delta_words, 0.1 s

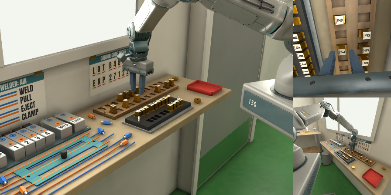R -19 507 1336, 0 100 0, -81 0 59, 29. Base. Camera 1329, 1 37 93, 100 -3 0

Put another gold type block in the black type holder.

R down 21 B500500500
